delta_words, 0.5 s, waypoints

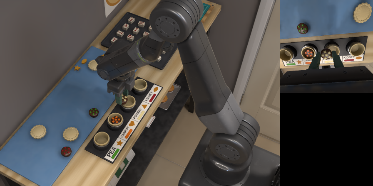R -66 1146 864, 0 100 -1, 48 1 88, 35. Base. Camera 1226, 0 79 61, 100 0 0

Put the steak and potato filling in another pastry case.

R right 21 down 8 away 14 tipaway 0 close 2
